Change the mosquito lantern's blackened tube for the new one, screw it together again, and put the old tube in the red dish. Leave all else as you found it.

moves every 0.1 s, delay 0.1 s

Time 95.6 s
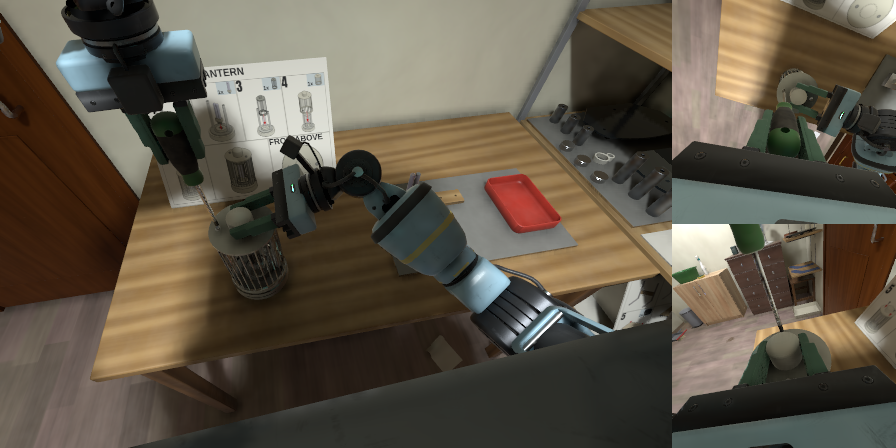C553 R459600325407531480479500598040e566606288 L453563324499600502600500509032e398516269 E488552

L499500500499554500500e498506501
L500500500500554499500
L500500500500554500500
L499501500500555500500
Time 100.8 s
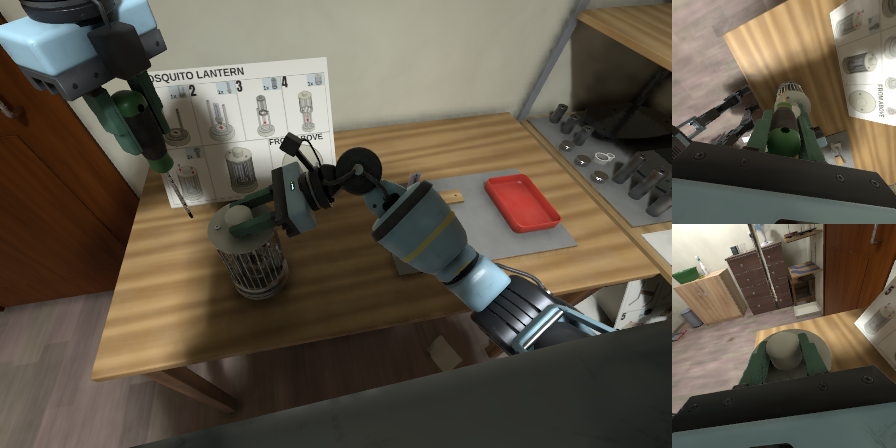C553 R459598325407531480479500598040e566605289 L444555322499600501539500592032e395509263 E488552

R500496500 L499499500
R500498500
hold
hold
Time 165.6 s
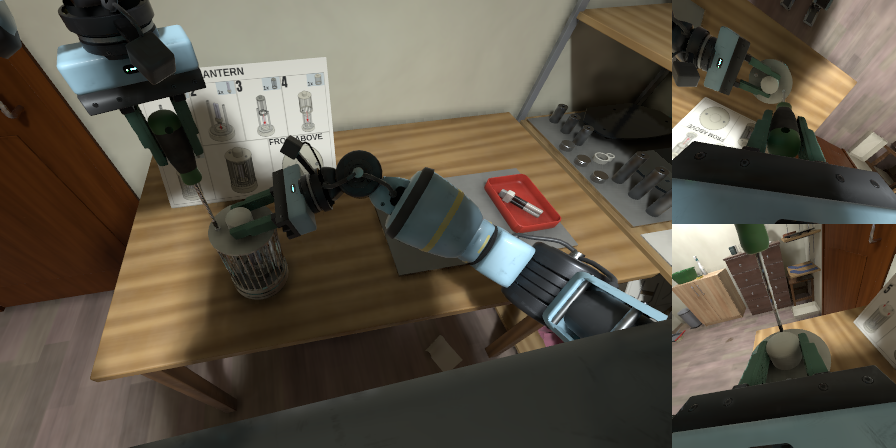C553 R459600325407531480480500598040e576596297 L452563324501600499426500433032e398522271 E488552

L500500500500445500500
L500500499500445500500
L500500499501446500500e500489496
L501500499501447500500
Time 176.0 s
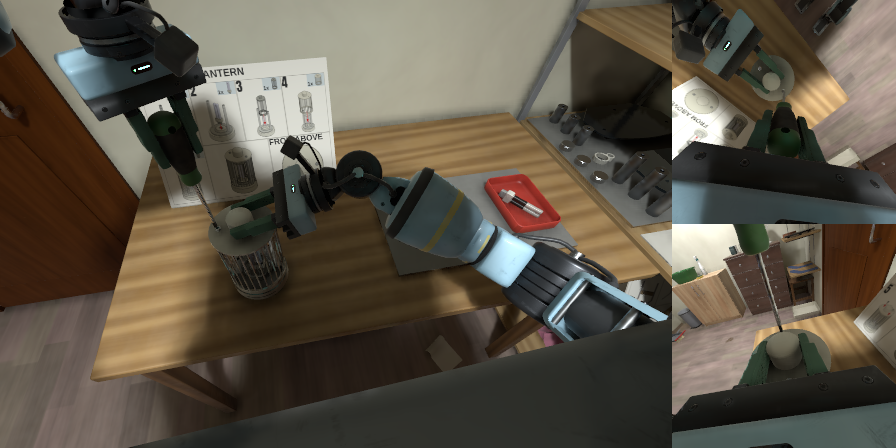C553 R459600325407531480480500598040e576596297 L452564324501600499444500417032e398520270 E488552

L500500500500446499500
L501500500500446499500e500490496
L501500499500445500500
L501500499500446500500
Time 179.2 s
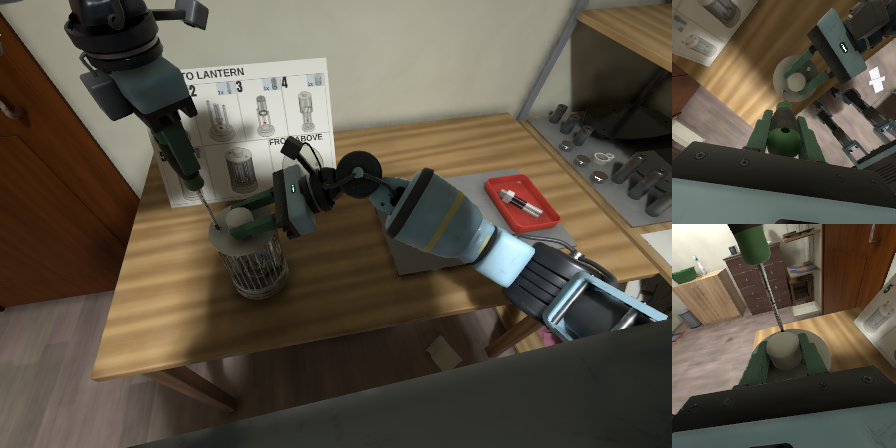C553 R459600325407531481480500598040e576597297 L452566324501600502556501417032e397517269 E488552

L500503500499555499500
L500503501498555499500
L500503501498555500500
L500503500499556500500
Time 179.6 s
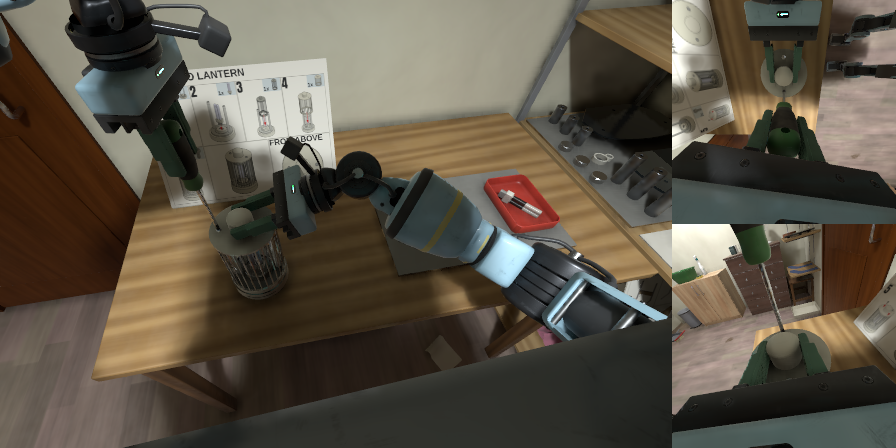C553 R459601325407531481480500598040e576597297 L452566325501600500478500403032e397521271 E488552

L500503500499556500500
L500503501499556500500e501507503
L501503501499556500500
L501503501499551500500
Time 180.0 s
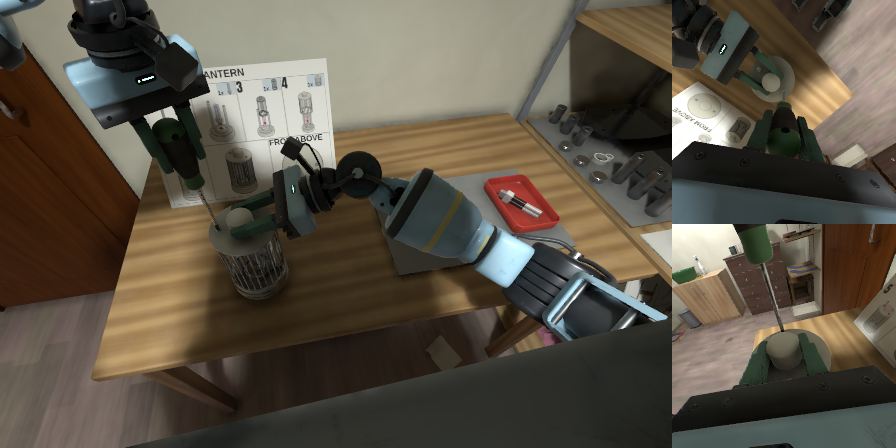C553 R459600325407531481480500598040e576597297 L452566325501600499412500452032e398523272 E488552

L500503500499532500500
hold
hold
hold
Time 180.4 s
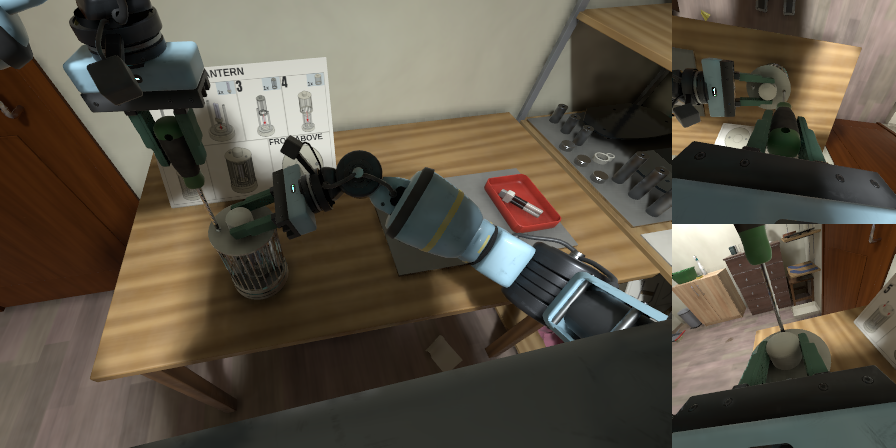C553 R459600325407531481480500598040e576596297 L452566325500600499401500488032e398524272 E488552

L499498500499494500500
L499493500499485500500
L499493500500468500500e500490497
L500497500500453500500e499490496
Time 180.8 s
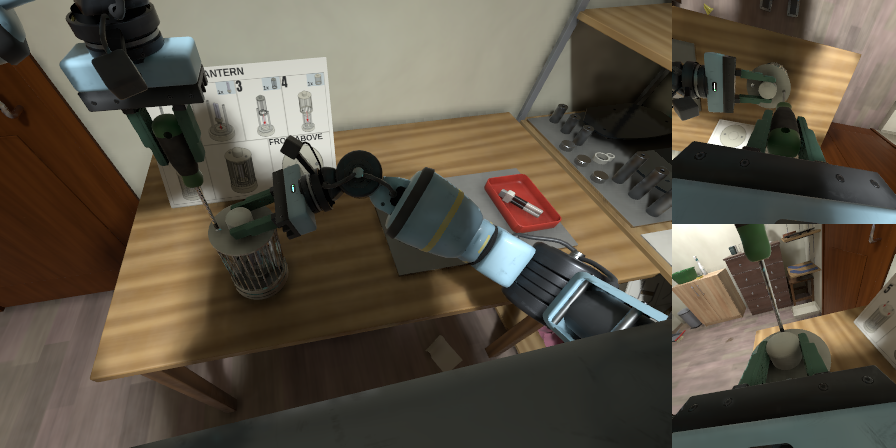C553 R459600325407531480480500598040e576596297 L452564324500600498404500471032e398522271 E488552

L500500499500447499500
L499501499500446500500
L499500499500446500500
L500499499501446500500e499491496
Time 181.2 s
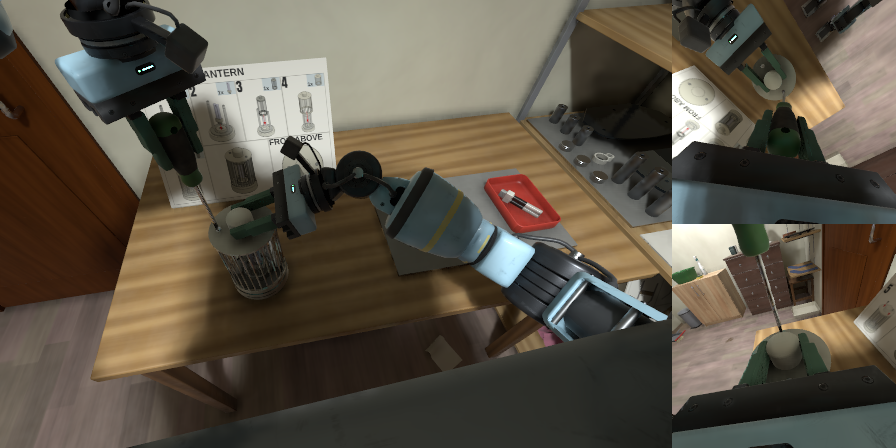C553 R459600325407531480480500598040e576597297 L452564324501600499455499411032e398520270 E488552

L500500499501446500500
L501500500500446500500
L501501500500446500500e502490497
L501501499500446500500
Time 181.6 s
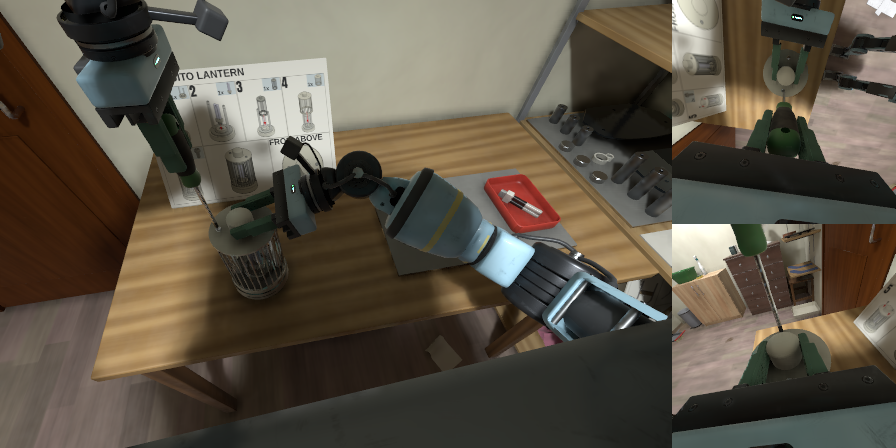C553 R459600325407531480480500598040e576597297 L452564324502600500536500407032e398516269 E488552

L500500499501446500500
L500499500501445500500
L501500501500445500500e504490498
L501500501500446500500
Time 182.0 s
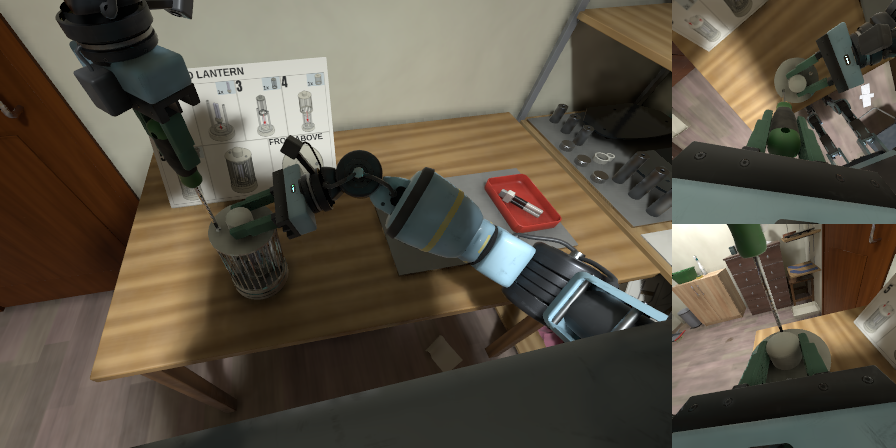C553 R459600325407531480480500598040e576596297 L452564324501600502593500464032e399511268 E488552

L501500501500446500500e505488497
L500501500500446500500
L500500501500446500500
L500500501500446500500
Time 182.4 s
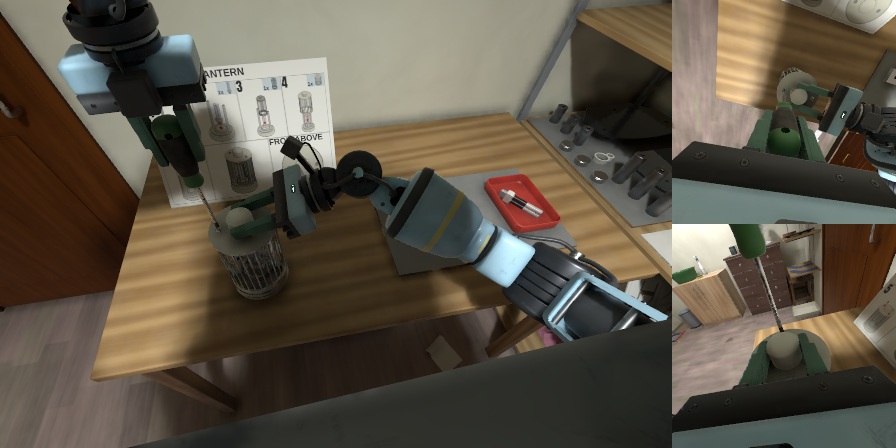C553 R459600325407531480480500598040e576596297 L453564324500600501589500545032e401507267 E488552

L501500501500446500500e508488498
L500500501500446501500
L500500501500446501500
L499501501501450500500
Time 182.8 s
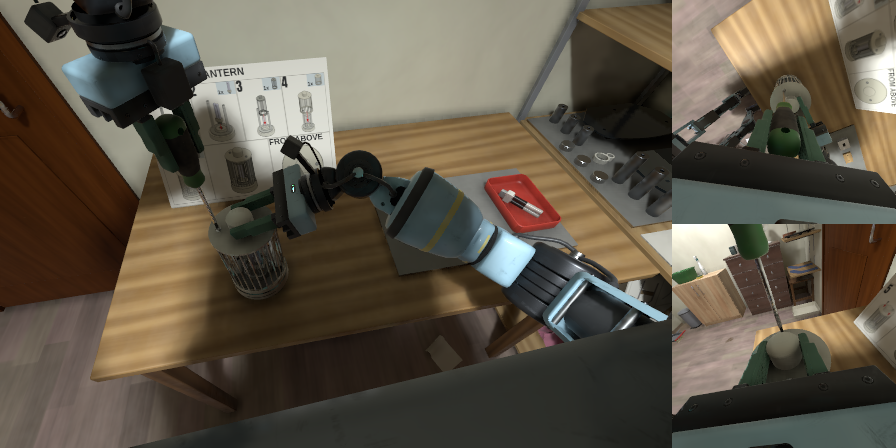C553 R459600325407531480480500598040e576596297 L453564324498600500527500596032e404502266 E488552

L499504501501469500500
L500507500500493500500
L501506499499521500500e498505502
L500504499499544500500e495508502
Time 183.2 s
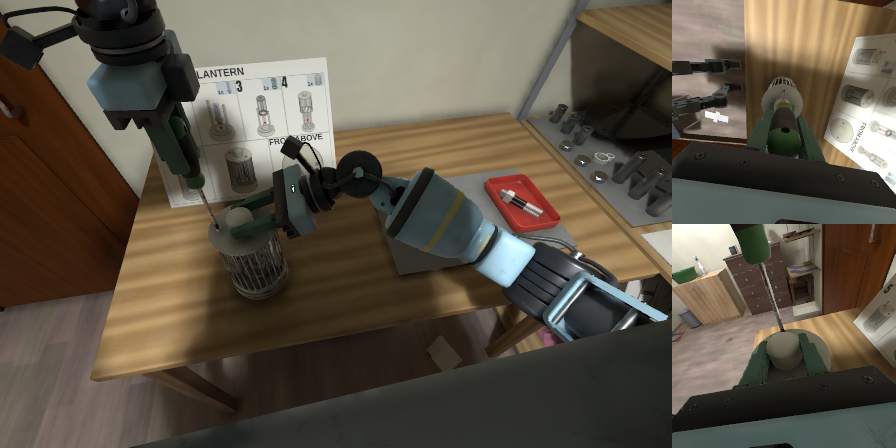C553 R459600325407531481480500598040e576596297 L453565325498600500496499600032e405502266 E488552

L500504499499554500500e492511502
L500504499499555499500e491512502
L500504499499555499500
L500504499499555499500
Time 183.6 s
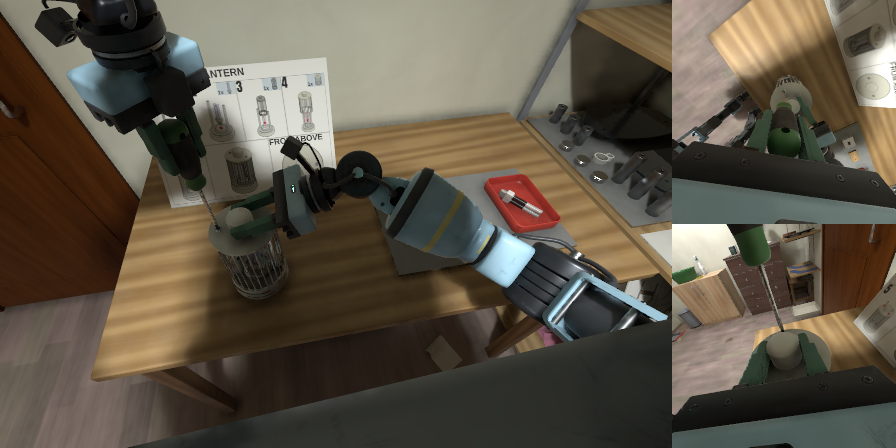C553 R459600325407531481480500598040e576597297 L453566324498600502568500574032e402506267 E488552

L500503499499556499500
L499503499499555499500
L499503499499555499500
L499503499499556499500e495511502
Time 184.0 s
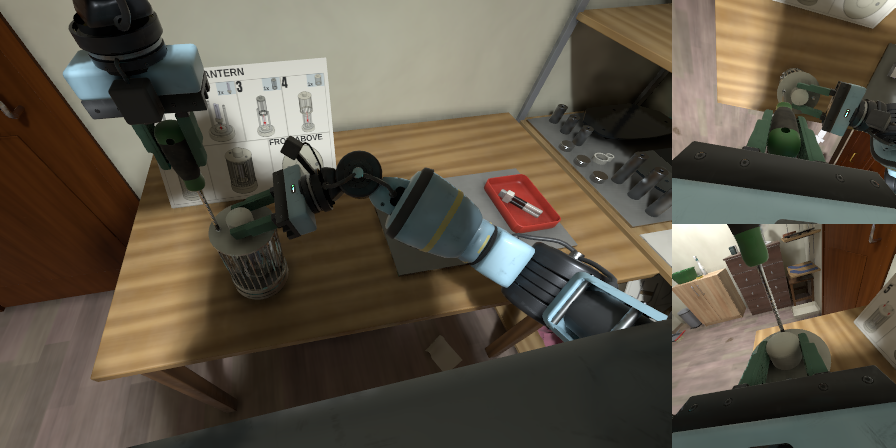C553 R459600325407531481480500598040e576597297 L453566324500600502600500499032e399512268 E488552

L500503500499556500500
L500503500499555500500
L499503500498555499500
L499503500498555499500e498510503
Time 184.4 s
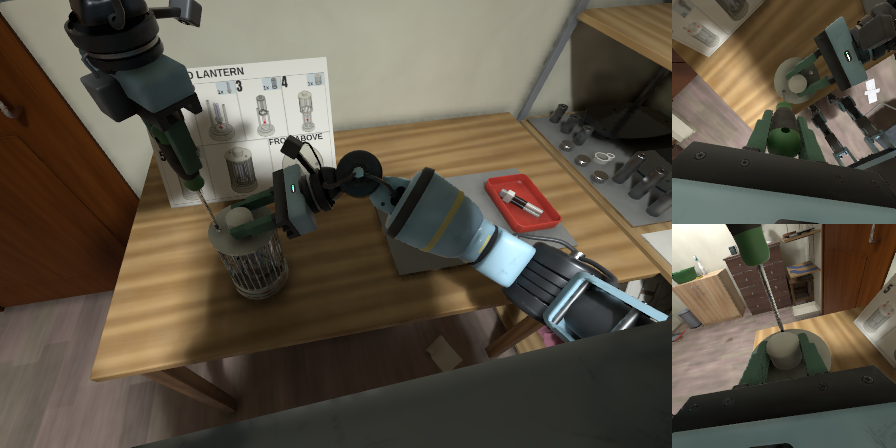C553 R459600325407531481480500598040e576596297 L452565324500600502566501425032e397516269 E488552

L499503500499555499500
L500503500499556500500
L500503501498556500500
L500503501498555500500e500508503
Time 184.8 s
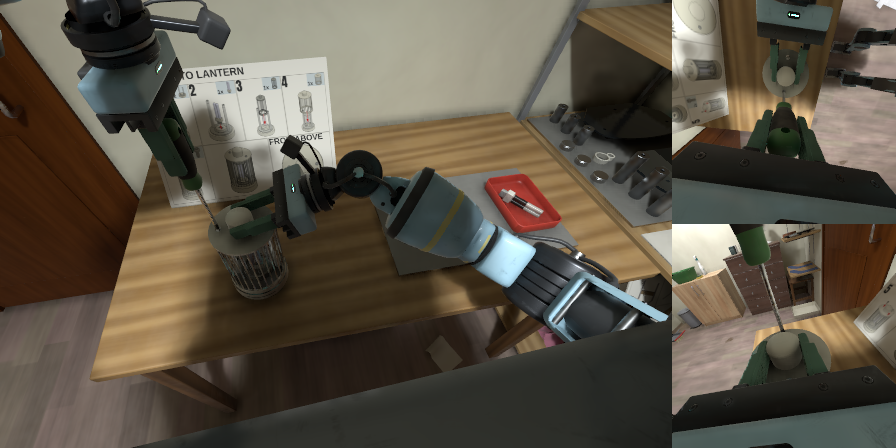C553 R459600325407531481480500598040e576596297 L452565324501600501489501401032e397519270 E488552

L500503501499555500500
L500503500499555500500
L500503501499556500500
L500503501499552500500e501507503
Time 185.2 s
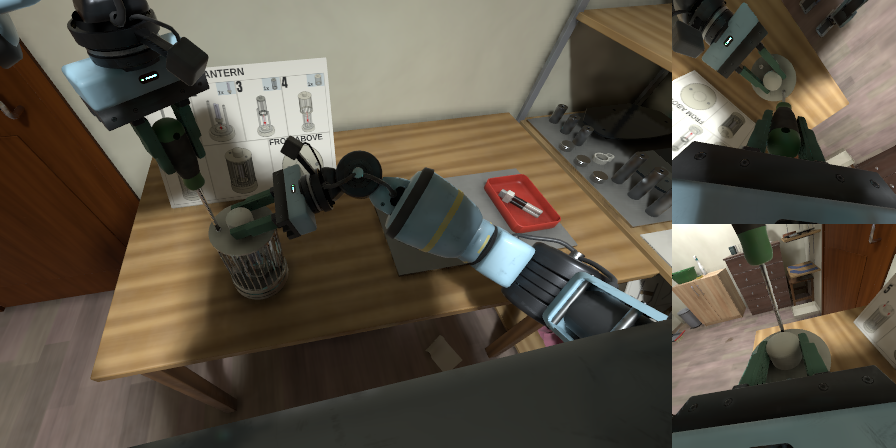C553 R459600325407531481480500598040e576597297 L452566325501600499419500441032e398523272 E488552

L500503501499532500500
hold
hold
hold
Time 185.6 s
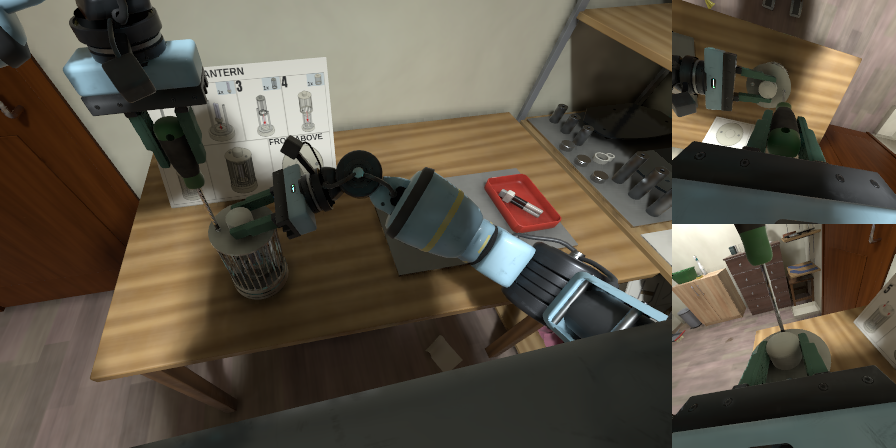C553 R459600325407531481480500598040e576596297 L452566325500600499403500476032e398523272 E488552

L499497500500494500500
L499493500500485500500
L499493499500468499500
L500497499500453499500e498491497
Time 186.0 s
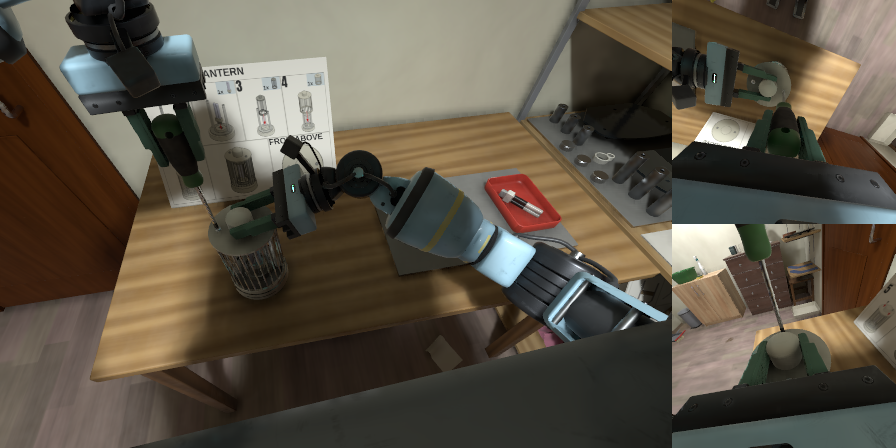C553 R459600325407531480480500598040e576596297 L452564324500600499409500459032e398522271 E488552

L500500499500448500500
L500500500500446500500
L500501500500446500500
L499500499500446500500e500490496
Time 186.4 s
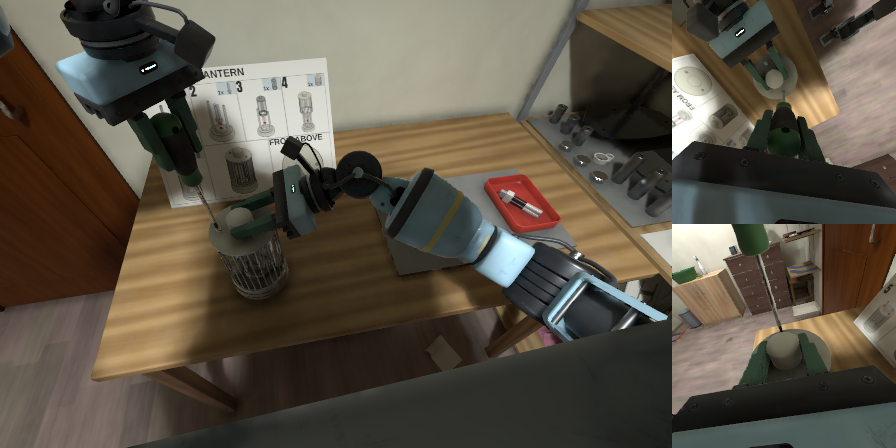C553 R459600325407531480480500598040e576597297 L452564324502600499466500406032e398519270 E488552

L500500499501446500500
L501500499501445500500
L501500500500445500500
L500501500500446500500e502490497
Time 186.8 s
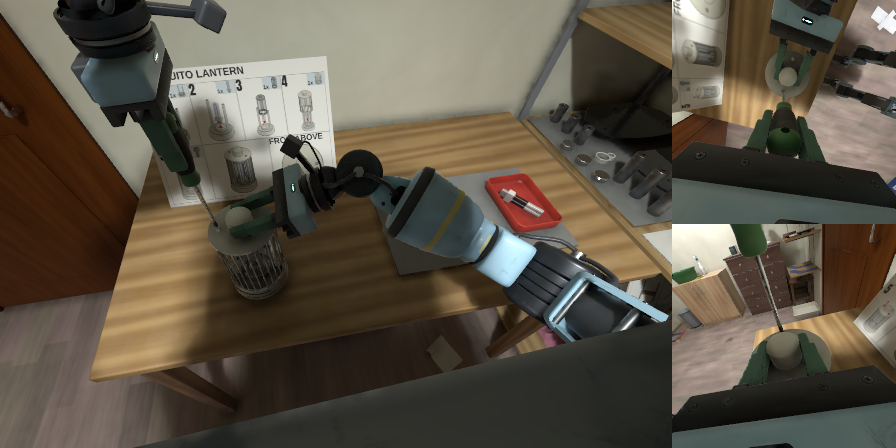C553 R459599324407531480480500598040e576596297 L452563324501600501547500412032e398514268 E488552

L501500500501445500500
L501500500500446500500
L500501500500446500500e504490498
L500500501501445500500
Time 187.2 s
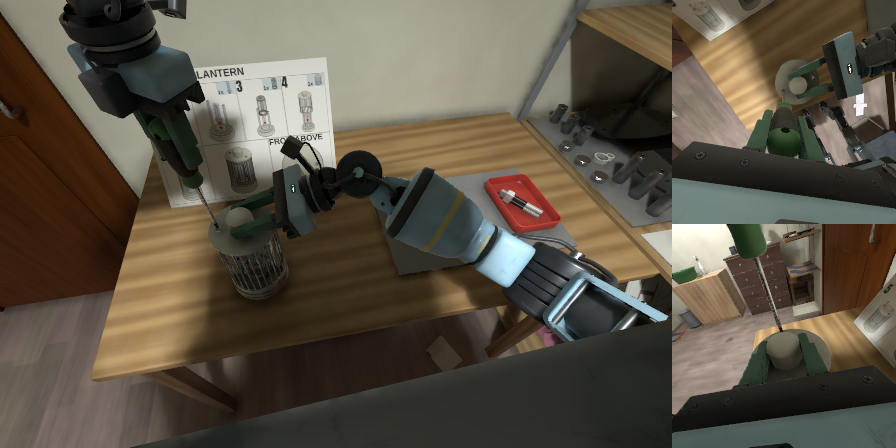C553 R459600325407531480480500598040e576596297 L453564324501600501597500475032e399510267 E488552

L501500501500446500500
L501500500500446500500e507488498
L500500501500446500500
L500500501500446500500
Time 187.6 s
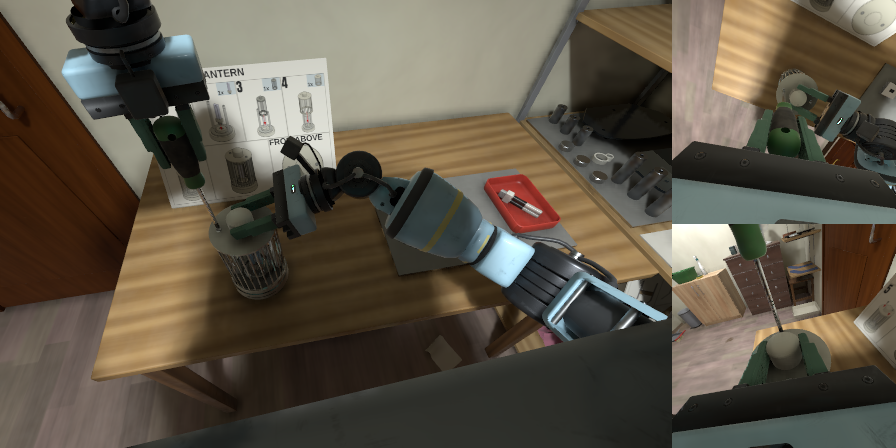C553 R459600325407531480480500598040e576597297 L453564324499600502583500555032e402506267 E488552

L500500501500446500500
L500500501501446500500e509487497
L499500501500446501500
L499500500500449500500
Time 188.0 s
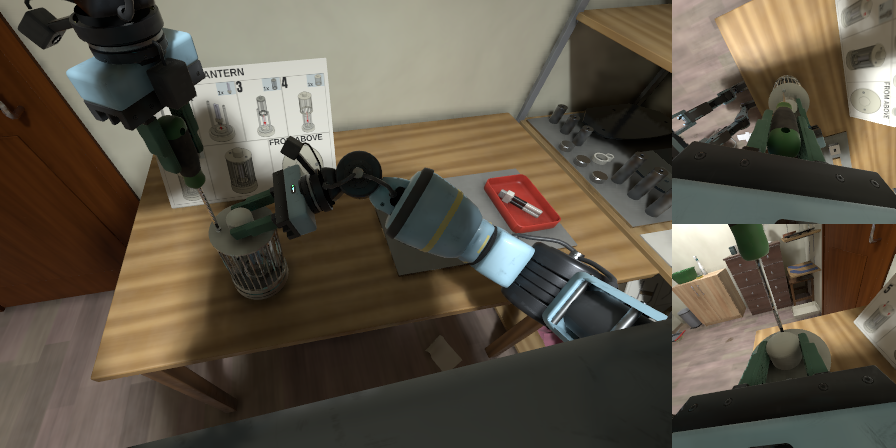C553 R459600325407531480480500598040e576596297 L453564324499600500515500599032e405501265 E488552

L499504501500469500500
L500508500500493500500
L500506500500521500500
L500504499499544500500
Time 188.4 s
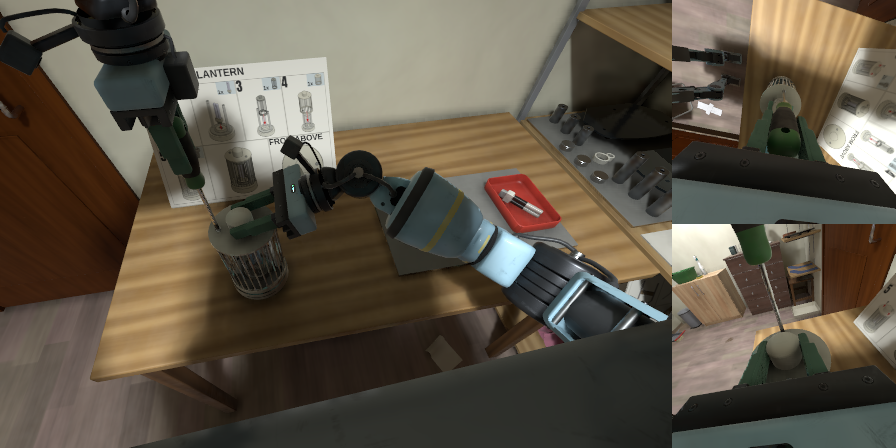C553 R459600325407531481480500598040e576596297 L453565325498600500483499599032e405500265 E488552

L500504499499554500500e492512503
L500504499499555500500e493510502
L500504499499555499500e492511502
L500503499499555499500
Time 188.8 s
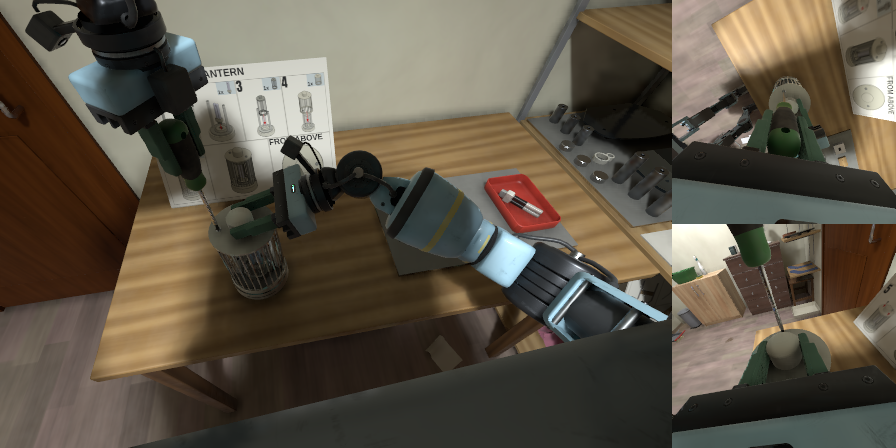C553 R459600325407531481480500598040e576596297 L453566324498600501558500581032e402505266 E488552

L500503499499556499500
L500503499499556499500
L500503499499556499500
L500503499499556499500
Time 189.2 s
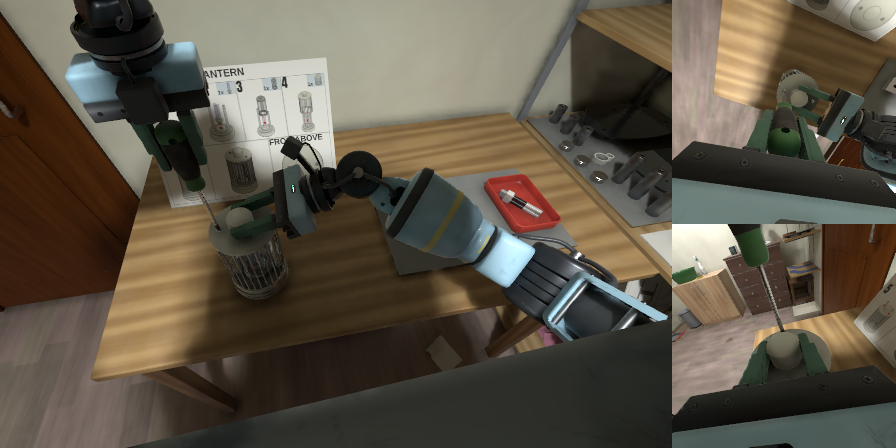C553 R459600325407531481480500598040e576597297 L453566324499600502599500511032e399510268 E488552

L499503499499555499500e496509502
L499503500499556499500
L500503500499556499500
L500503500499555500500
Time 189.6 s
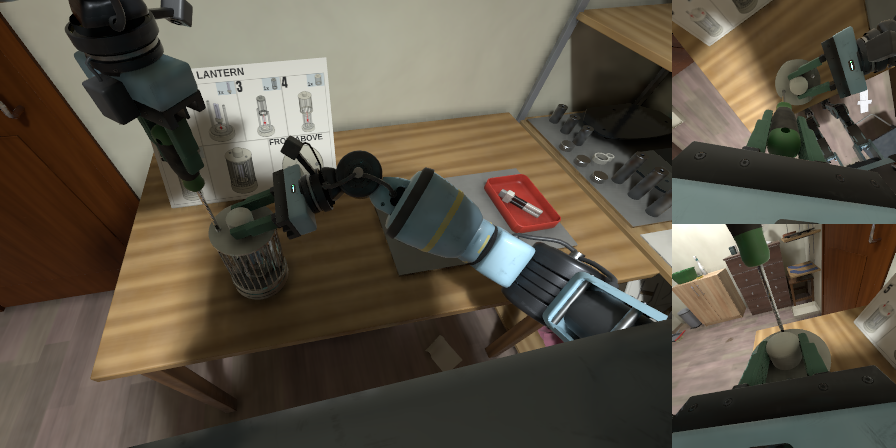C553 R459600325407531481480500598040e576597297 L452566324501600502575501434032e398514268 E488552

L500503500499556500500
L499503500498556499500e498511503
L499503501498556499500
L500503500499557500500
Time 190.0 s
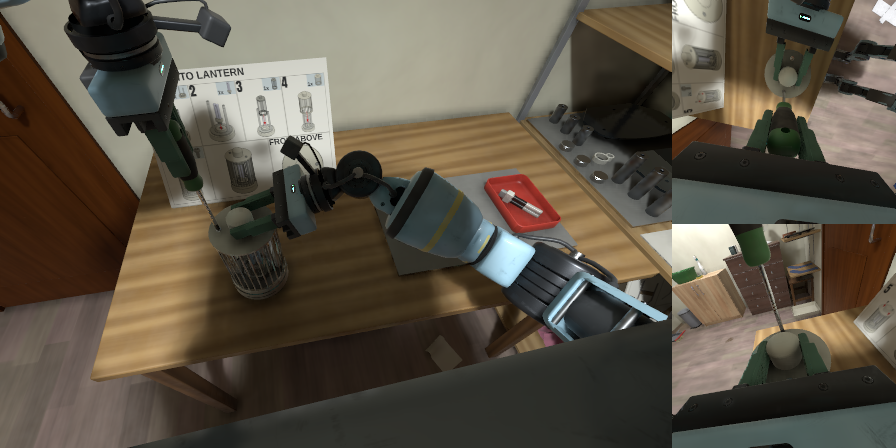C553 R459600325407531481480500598040e576596297 L452566324501600501502501400032e397518270 E488552

L500503500499556500500e500508503
L500503501499556500500
L500503501499557500500
L501503501499554500500
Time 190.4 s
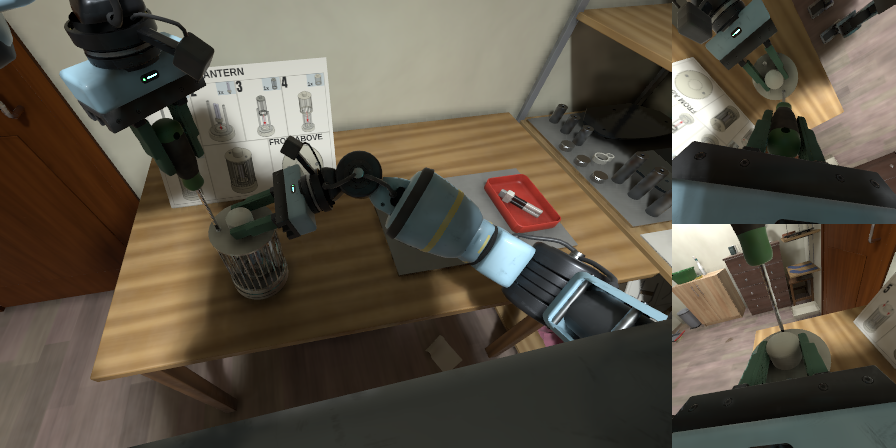C553 R459600325407531481480500598040e576597297 L452566325501600500428501431032e397522271 E488552

L501503500499534500500
L500503500
hold
L500503500499503500500
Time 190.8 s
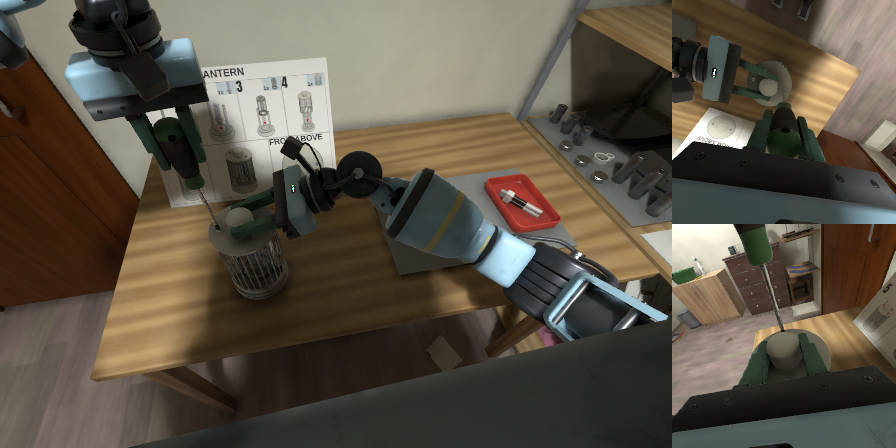C553 R459600325407531481480500598040e576597297 L452566325501600499407500463032e398523272 E488552

hold
hold
L499502500499499500500
L499501500499496500500e500497499
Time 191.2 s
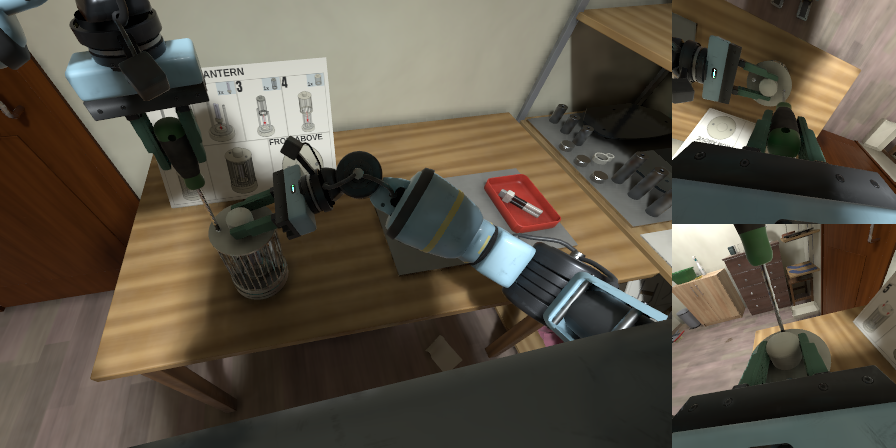C553 R459600325407531481480500598040e576597297 L452566325500600499407500463032e398523272 E488552

L499493500500496500500
L500484500500497500500
L503479501500492500500
L508480502500485500500
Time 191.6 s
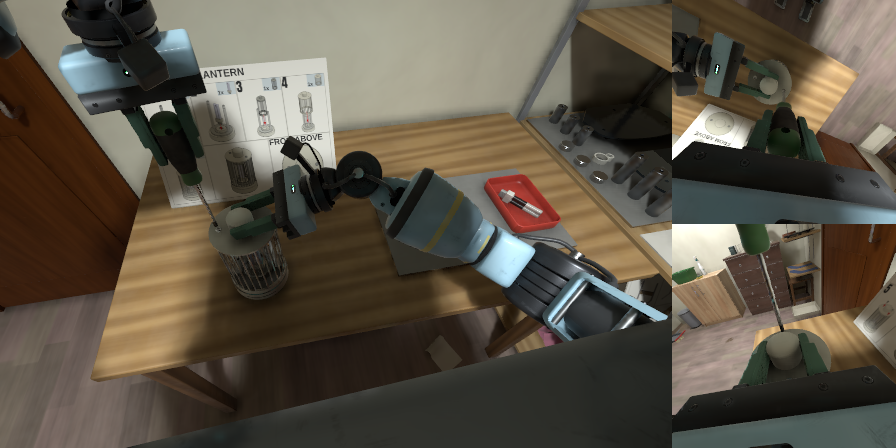C553 R459600325407531481480500598040e576597297 L452562325501600499410500456032e399520271 E488552

L520485504500483500500
L531493506500483500500
L536500507500482500500
L533504506500482500500
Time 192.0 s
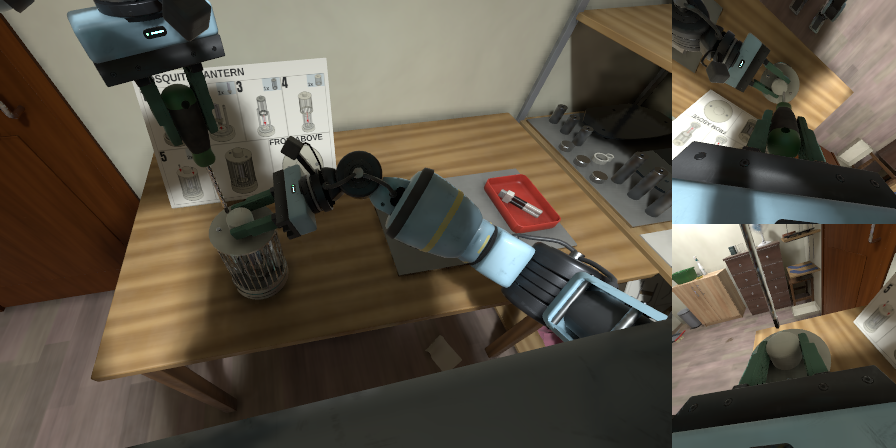C553 R459600325407531481480500598040e576597297 L462557327501600498425500434032e409516276 E488552

L522510504501482500500e515499506
L511515502501480499500e506500503
L504511500500468499500e500498499
L501504499500454500500
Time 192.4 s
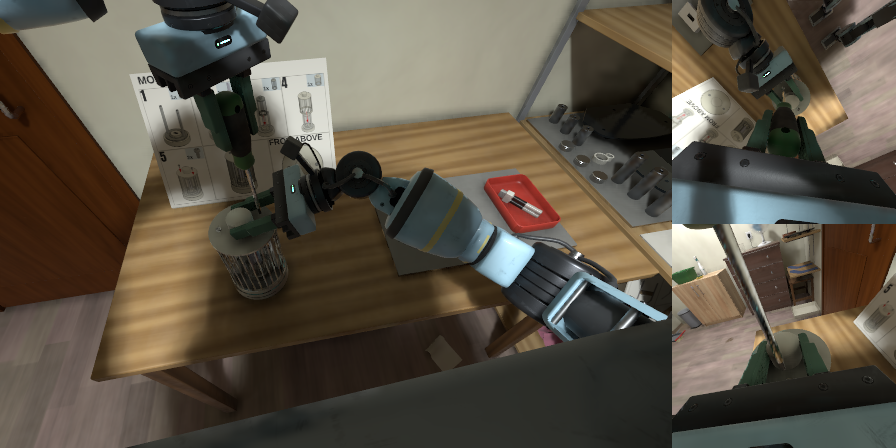C553 R459600325407531481480500598040e576597297 L471561328501600499450500414032e413516278 E488552

L500500499501449500500
L500500499501448500500
L500500500500447500500
L501501500500447499500e502489496
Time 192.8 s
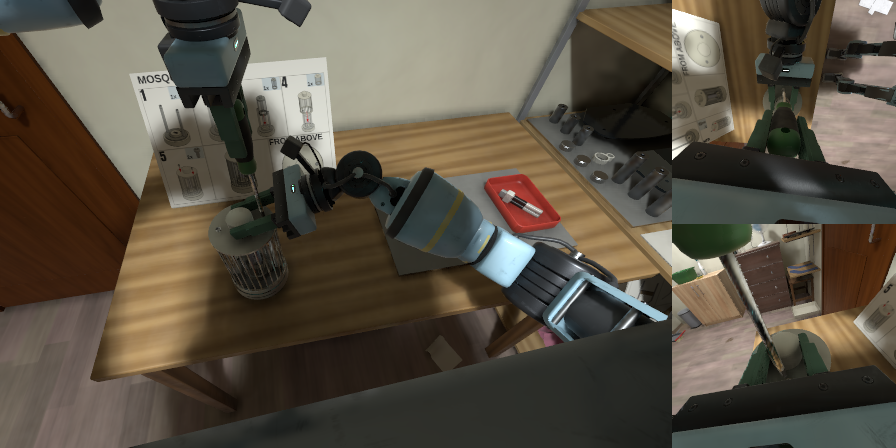C553 R459600325407531481480500598040e576596297 L471561328501600501525500403032e413512276 E488552

L501501500500448500500
L500500500500448500500
L500500500501448500500
L500501500500447500500
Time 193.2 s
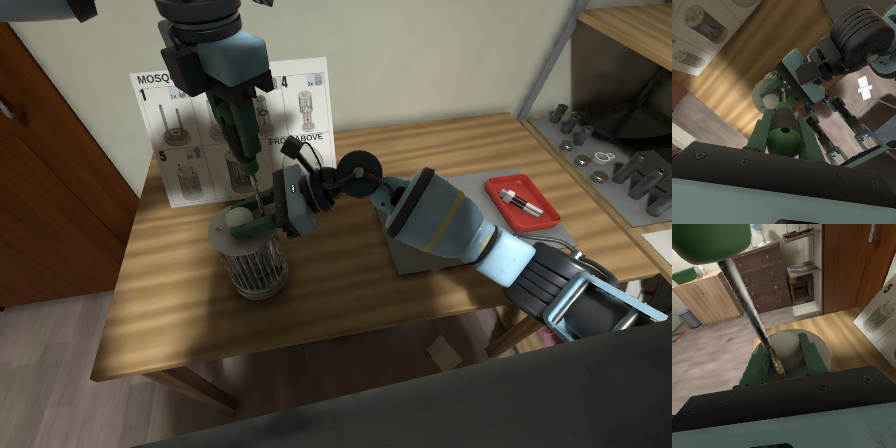C553 R459600325407531481480500598040e576596297 L471561328501600501587500451032e414508275 E488552

L501501500500447500500e507487496
L501501501500448500500
L501500501501448500500
L500500501500448500500
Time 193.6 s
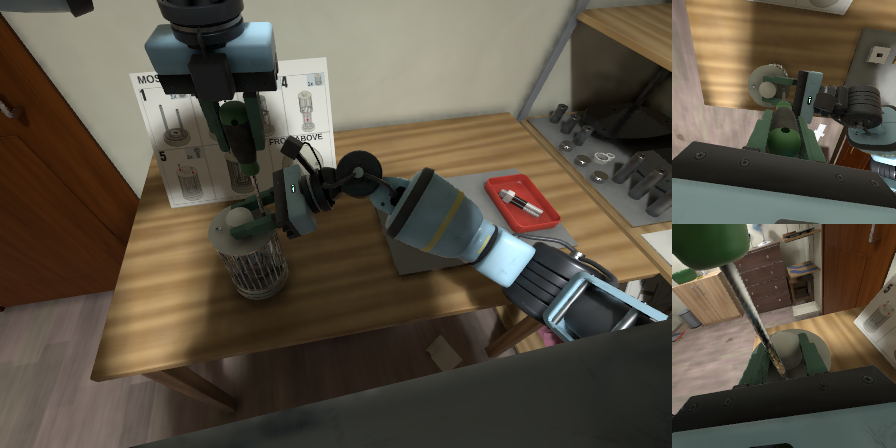C553 R459600325407531481480500598040e576596297 L472562328500600501596499530032e417503273 E488552

L500500501500451500500
L499500501500455501500e509489496
L500500500500470500500
L500500500500486500500
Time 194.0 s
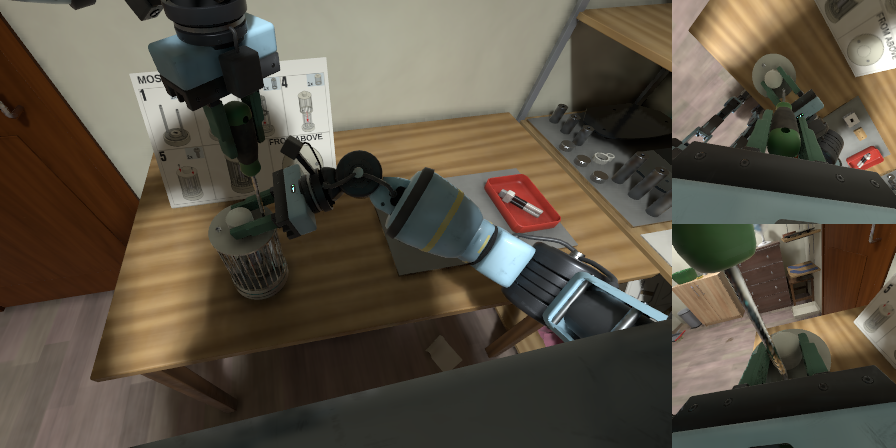C553 R459600325407531481480500598040e576596297 L472562328499600501554500584032e420499272 E488552

hold
L500500501500499500500
hold
hold
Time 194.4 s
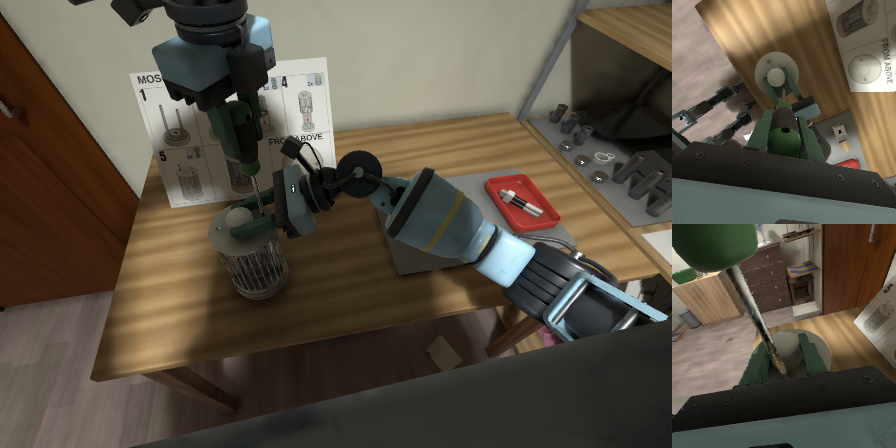C553 R459600325407531481480500598040e576596297 L472562328499600501548500588032e421499272 E488552

L500504500
L500507501
L499507501
L499505500
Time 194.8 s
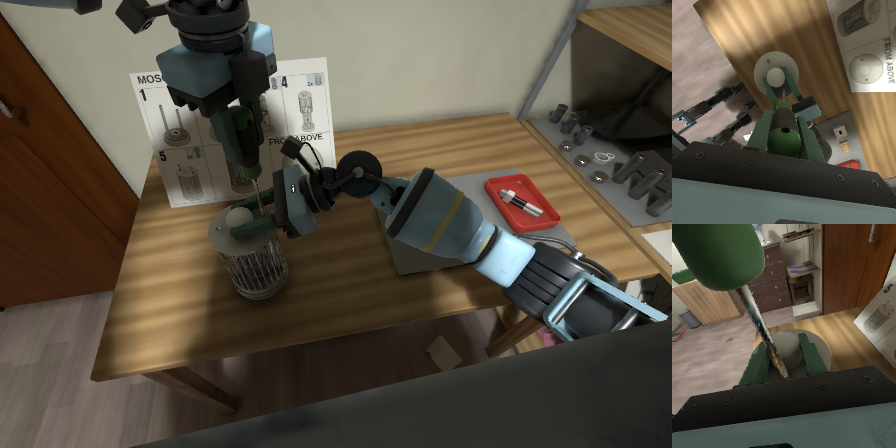C553 R459600325407531480480500598040e576596297 L472564329499600501548500588032e421500272 E488552

L500504500
L500504500500503500500
L500504500500523500500
L500504500499544500500
